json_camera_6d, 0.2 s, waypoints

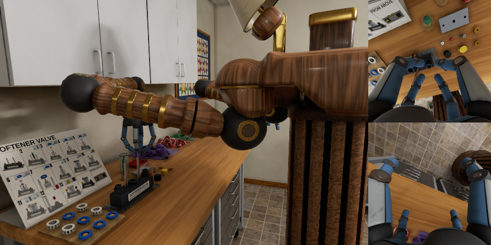R 499 21 1584, 3 99 15, -69 13 -71, 195, tips 0 -110 179, 109 0 179, 0 109 179, -109 0 179. L -205 117 1117, 3 99 15, -2 -15 99, 44, tips 0 32 179, 31 0 178, 0 -32 179, -32 0 179. Base. Camera 1411, -3 -99 -15
{"right": {"position": [0.499, 0.021, 1.584], "rotation": [0.719, 0.086, -0.690, -0.695, 0.128, -0.708], "gripper": 0.195, "thumb": [0.000, -0.110, 0.179], "index": [0.109, 0.000, 0.179], "middle": [0.000, 0.109, 0.179], "ring": [-0.109, 0.000, 0.179]}, "left": {"position": [-0.205, 0.117, 1.117], "rotation": [-0.999, 0.034, -0.010, -0.015, -0.146, 0.989], "gripper": 0.044, "thumb": [0.000, 0.032, 0.179], "index": [0.031, 0.000, 0.178], "middle": [0.000, -0.032, 0.179], "ring": [-0.032, 0.000, 0.179]}, "base": [0.000, 0.000, 0.000]}

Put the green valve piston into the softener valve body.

{"right": {"position": [0.498, 0.021, 1.584], "rotation": [0.719, 0.086, -0.690, -0.695, 0.128, -0.708], "gripper": 0.195, "thumb": [0.000, -0.110, 0.179], "index": [0.109, 0.000, 0.179], "middle": [0.000, 0.109, 0.179], "ring": [-0.109, 0.000, 0.179]}, "left": {"position": [-0.214, 0.134, 1.138], "rotation": [-0.985, 0.053, -0.166, -0.172, -0.150, 0.974], "gripper": 0.044, "thumb": [0.000, 0.032, 0.179], "index": [0.032, 0.000, 0.179], "middle": [0.000, -0.032, 0.179], "ring": [-0.032, 0.000, 0.179]}, "base": [0.000, 0.000, 0.000]}
